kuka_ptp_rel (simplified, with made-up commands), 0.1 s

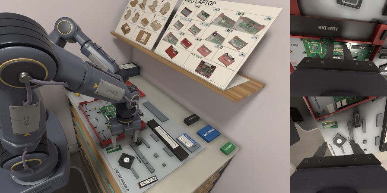R joints 7 11 5 120 -27 52 -62, 362 -257 103, 1 0 -100, 98 -21 0, 77. L joints -21 53 15 88 -35 57 56, 462 -32 40, 0 0 -100, 1 -100 0, 30. Torso joints 458. Base. Camera 134 -632 620, 53 64 -55, 81 -58 10

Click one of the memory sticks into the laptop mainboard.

R: PTP_REL {A1 -0.96, A2 0.09, A3 0.33, A4 1.29, A5 -0.47, A6 -0.82, A7 2.00}
L: PTP_REL {A1 -0.15, A2 -1.39, A3 0.41, A4 -0.23, A5 0.72, A6 1.52, A7 -0.54}
